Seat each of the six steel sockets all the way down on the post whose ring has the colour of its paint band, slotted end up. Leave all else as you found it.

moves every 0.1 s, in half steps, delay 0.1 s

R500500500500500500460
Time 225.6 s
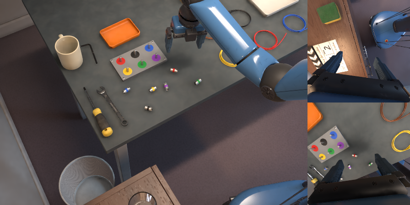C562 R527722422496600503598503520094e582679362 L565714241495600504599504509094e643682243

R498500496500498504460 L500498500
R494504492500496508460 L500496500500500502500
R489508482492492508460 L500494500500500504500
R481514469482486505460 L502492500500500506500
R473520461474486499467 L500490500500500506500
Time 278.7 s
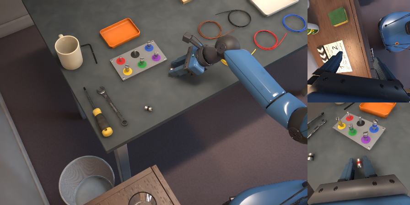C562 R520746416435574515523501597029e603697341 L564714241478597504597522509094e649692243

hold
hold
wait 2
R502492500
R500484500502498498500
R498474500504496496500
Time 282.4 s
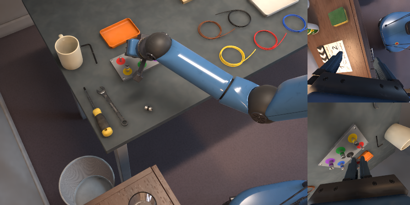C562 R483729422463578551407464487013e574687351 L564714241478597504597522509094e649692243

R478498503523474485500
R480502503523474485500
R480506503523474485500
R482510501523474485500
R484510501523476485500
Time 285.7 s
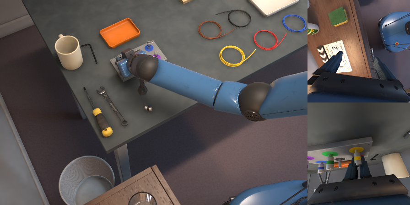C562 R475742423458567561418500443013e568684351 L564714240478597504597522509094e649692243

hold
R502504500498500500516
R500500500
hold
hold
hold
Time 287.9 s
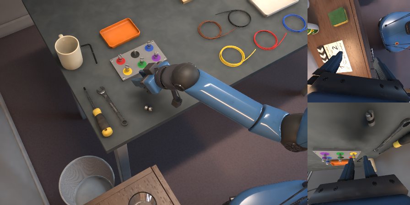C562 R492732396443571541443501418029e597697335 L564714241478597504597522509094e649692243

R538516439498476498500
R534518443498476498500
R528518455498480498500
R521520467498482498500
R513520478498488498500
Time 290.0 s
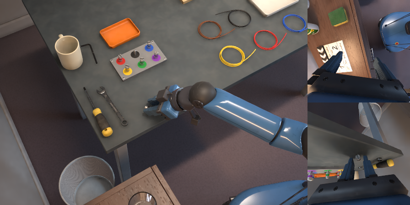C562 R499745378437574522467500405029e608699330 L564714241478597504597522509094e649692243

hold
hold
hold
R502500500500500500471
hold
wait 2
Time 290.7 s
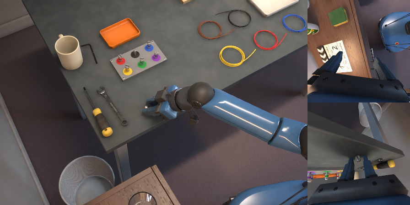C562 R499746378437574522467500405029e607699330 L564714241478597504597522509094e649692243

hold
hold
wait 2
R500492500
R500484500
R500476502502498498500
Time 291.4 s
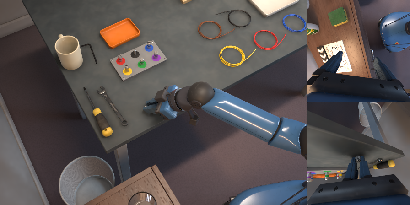C562 R498745378437574522467500405013e607699330 L564714241478597504597522509094e649692243

R500468504506494494500
R498466508510486488500
R498470512515480485500
R497478516517476481500
R495484520519474481500
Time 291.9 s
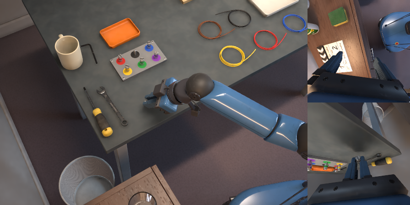C562 R498738379440577522475508404013e604698331 L564714241478597504597522509094e649692243

R495490522519474481500
R497492522519474481500
R495494524517474481500
R495496524517474481500
R495494526517474481500
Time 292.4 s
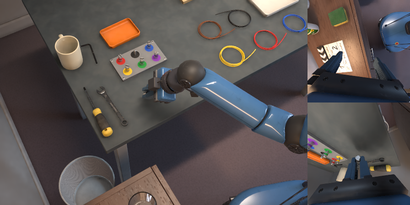C562 R497735386450584522505528404013e596697336 L564714241478597504597522509094e649692243

R495496526517472481500
R495496528519472483500
R495496528519472483500
R495494528517472483500
R495494528517472483500
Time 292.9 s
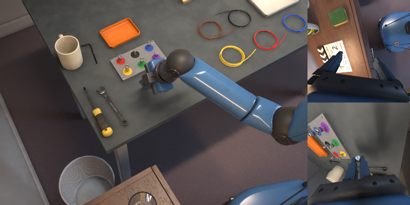C562 R495734393459588524536540416013e589695340 L564714241478597504597522509094e649692243

R495494530517472485500
R493494530517470485500
R495494530519470485500
R493492530519472487500
R495494530519472487500
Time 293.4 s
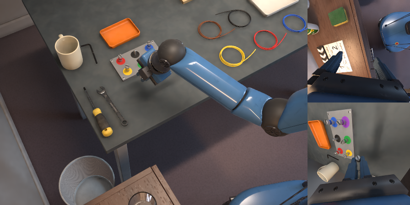C562 R494733400465590528561544434013e582692345 L564714241478597504597522509094e649692243

R495494530519470487500
R495496530519470487500
R493494532519472487500
R493492530520472489500
R495494528520470489500
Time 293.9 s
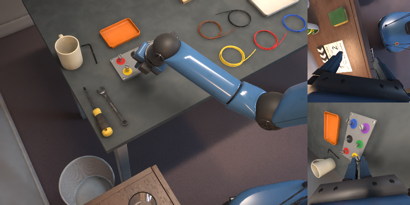C562 R492731410469588535583543465013e578690348 L564714241478597504597522509094e649692243

R495494528520470489500
R493494530520472489500
R493494530520472489500
R495494528522472489500
R495496526522472489500
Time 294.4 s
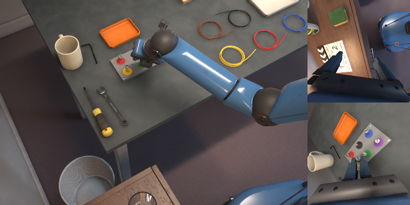C562 R490730418467584543593537498013e577688350 L564714241478597504597522509094e649692243

R495496526522472489500
R495496526524474489500
R495498524524474489500
R495504522524474489500
R495506522524474489500
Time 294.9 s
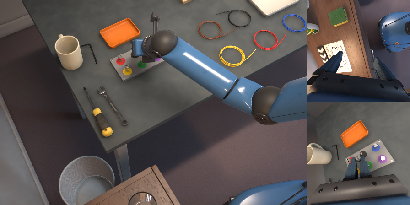C562 R489729425464578552593523529013e577688351 L564714241478597504597522509094e649692243

R497508518524474489500
R497510516524476489500
R497516514522480491500
R498518510516484493500
R500516504510490496500
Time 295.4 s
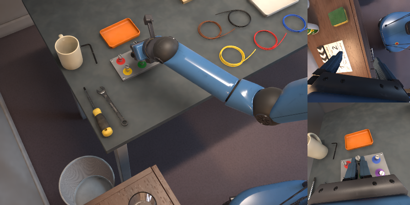C562 R487732430459569560585504553013e578689350 L564714241478597504597522509094e649692243

R500514502
R500510500
R500504500500500500500
hold
hold
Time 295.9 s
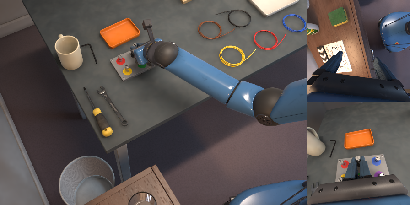C562 R487736431458567561582500557013e578689350 L564714241478597504597522509094e649692243

hold
R500500500
R500504502
R500506502
R500508500
R502508500
R502508500
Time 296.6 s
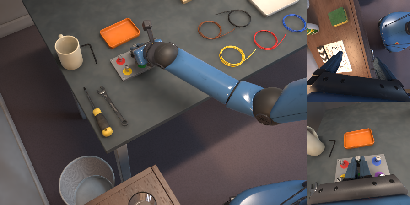C562 R487737431458567561582500557013e578689350 L564714241478597504597522509094e649692243

R500510500
R500510500
R500510500
R500510500
R500510500
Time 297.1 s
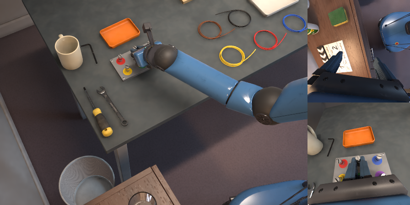C562 R487740431458567561582500557013e578689351 L564714241478597504597522509094e649692243

R500510500
R500508500
R502506500
R502508500
hold
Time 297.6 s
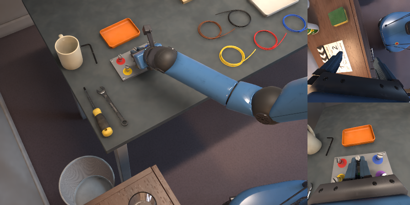C562 R487742431457566561582500557013e577688351 L564714240478597504597522509094e649692243

hold
R502504500498500498516
R502500500
hold
R500498500500500500500
hold
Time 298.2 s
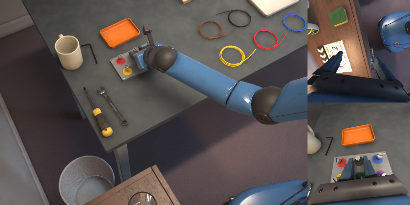C562 R487742431458567561582500557029e578689351 L564714241478597504597522509094e649692243

hold
hold
hold
R502494498
R504488494
R508476488
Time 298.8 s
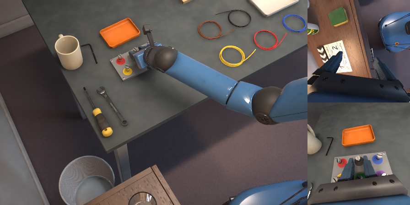C562 R487741431458567561582500557029e578689351 L564714241478597504597522509094e649692243

R515464485
R523454479
R529448473
R529450473
R527456477
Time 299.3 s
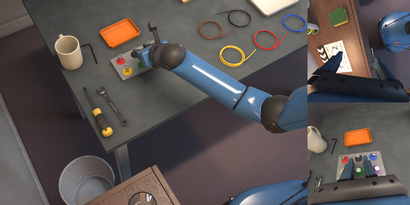C562 R491732426457567561582500557029e584692346 L564714241478597504597522509094e649692243

R521468483
R512480488
R506492496
R502498500
hold
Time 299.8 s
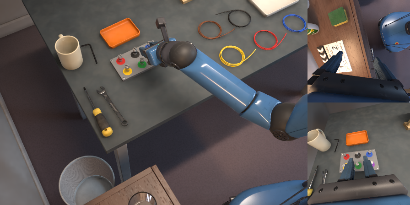C562 R497723421457567561582500557029e589694343 L564714241478597504597522509094e649692243

hold
hold
hold
hold
hold
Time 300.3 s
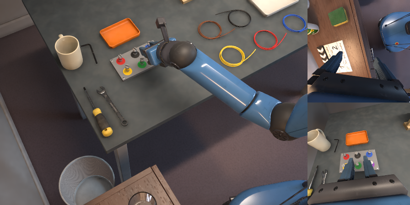C562 R497723421458567561582500557029e589694343 L564714241478597504597522509094e649692243

hold
hold
hold
hold
hold
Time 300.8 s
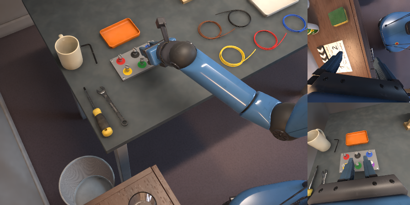C562 R497723421458567561582500557029e589694343 L564714241478597504597522509094e649692243

done
